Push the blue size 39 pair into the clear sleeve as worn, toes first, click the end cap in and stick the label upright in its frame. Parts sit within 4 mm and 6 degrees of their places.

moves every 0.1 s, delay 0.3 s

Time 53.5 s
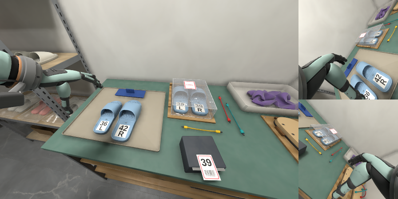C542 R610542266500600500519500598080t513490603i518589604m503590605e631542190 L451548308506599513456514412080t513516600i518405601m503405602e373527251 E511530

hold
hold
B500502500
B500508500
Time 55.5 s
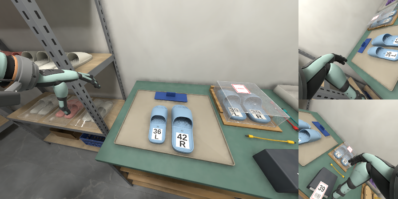C542 R610542266500600500519500598080t513490603i518589604m503590605e634542189 L450548308506599512457514411080t513516600i518405601m503405602e377527250 E511530

B499553501
B500547501
B500540500
B500533500
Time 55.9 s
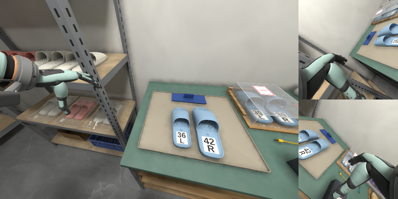C542 R610542266500600500520500598080t513490603i518589604m503590605e634542189 L451548308506599512457514411080t513516600i518405601m503405602e376527250 E511530

B500526500
B500517500
B500508500
hold
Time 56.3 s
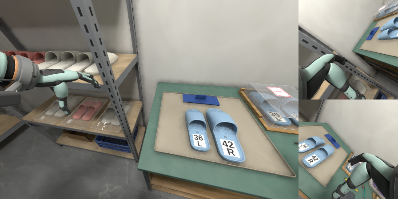C542 R610542266500600500520500598080t513490603i518589604m503590605e633542189 L451548308506599512457514411080t513516600i518405601m503405602e375527250 E511530

hold
hold
hold
hold
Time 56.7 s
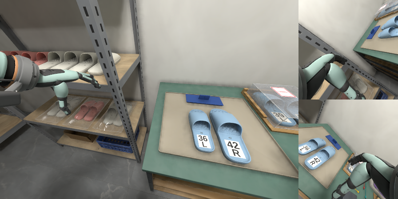C542 R610542266500600500520500598080t513490603i518589604m503590605e631542190 L451548308506599512457514411080t513516600i518405601m503405602e373527251 E511530

hold
Re503507507
Re505512514
Re505513517
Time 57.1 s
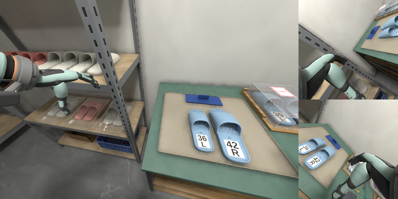C542 R610542266500600500519500598080t513490603i518589604m503590605e631542190 L450548308506599512457514411080t513516600i518405601m503405602e373527251 E511530

Re505514518
Re504512519
Re504512518
Re504512518
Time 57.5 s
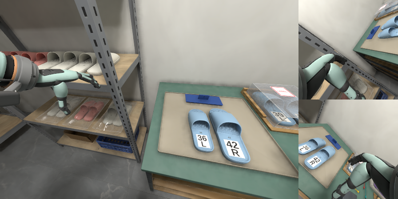C542 R610542266500600500520500598080t513490603i518589604m503590605e632546194 L450548308506599512457514411080t513516600i518405601m503405602e372527251 E511530

Re502512519
Re502512519
Re501508515
hold
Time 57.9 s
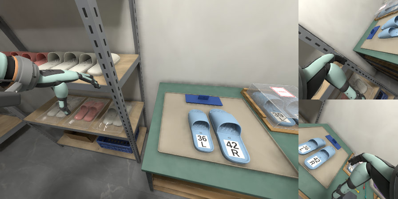C542 R610542266500600500520500598080t513490603i518589604m503590605e634552203 L450548308506599512457514411080t513516600i518405601m503405602e373527251 E511530

hold
hold
R496502511502506504500t500504501i500496501m500496500
R493505525505512509500t500510501i500490501m500490500e500499507
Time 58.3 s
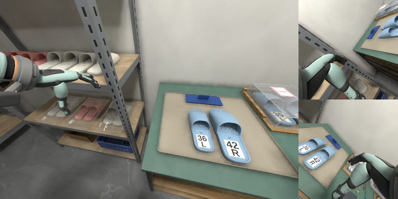C542 R610542266500600500520500598080t513490603i518589604m503590605e634556208 L450548308506599512457514411080t513516600i518405601m503405602e373527250 E511530

R491508535506515511500t500511501i500487501m500488500e500497508
R490510540505516513500t500512500i500489500m500488500
R488511545503516514500t500511500i500489500m500488500
R487513548501515514500t500511500i500489500m500488500e499487522
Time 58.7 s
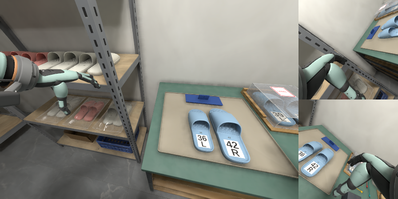C542 R607544274491600504531499595073t513497605i518581606m503583605e634555210 L450548308506599512457514411080t513516600i518405601m503405602e373527251 E511530

R487515550499511513500t500512500i500489500m500488500e498489528
R487516551496508512500t500511500i500490500m500489500e496495539
R487517551494504509500t500508500i500494500m500495500e491505554
R486519552492499505500t500503500m500496500e486514561
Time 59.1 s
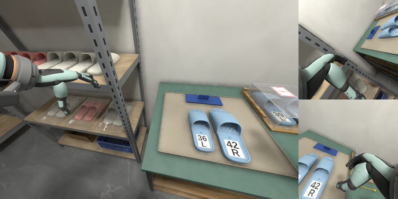C542 R602550294473596509551506586044t513510605i518567606m503568605e634550217 L450548308506599512457514411080t513516600i518405601m503405602e373527251 E511530

R485520552490495501500t500502499i500497499e479513563
R484521551489492496500t501511498i500491498m500495499e472511562
R483522548490489491500t500501500i500500499m500499500e466510559
R483522547491487487500i500503501m500501500
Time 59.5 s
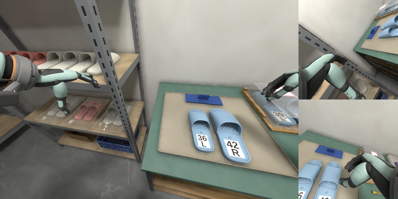C542 R596558317463593498552522582028t513519605i518559606m504559605e630550238 L450548307506599512457514411080t513516600i518405601m503405602e372527250 E511530

R483523545492486483500
R484524543494486479500
R484524539497486477500
R485523536499486475500
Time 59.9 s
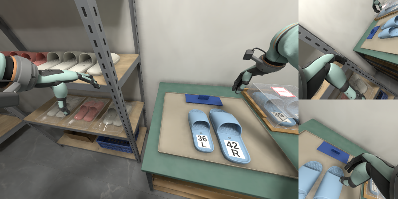C542 R590569338479595477542530586024t513521604i518558605m503558605e617554264 L450548307506599512457514411080t513516600i518405601m503405602e373527250 E511530

R486521533500488474500e457511524
R487521530502489473500
R488521527504489474500
R490519525504490475500
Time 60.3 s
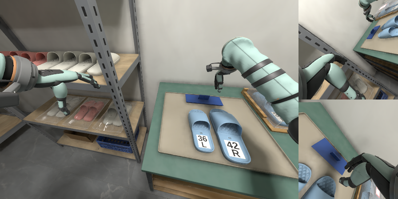C542 R585579355518594471532522592026t513520604i518559606m503559605e598556280 L450548307506599512457514411080t513516600i518405601m503405602e373527250 E511530

R492516520504493478500
R493512515504494483500
R496509510504495488500
R498505506503497492500
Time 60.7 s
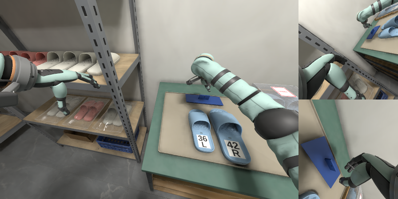C542 R581587368555581479525508597026t513520604i518559606m503559605e583559286 L450548307506599512457514411080t513516600i518405601m503405602e373527250 E511530

hold
R500499499500499499500
hold
hold
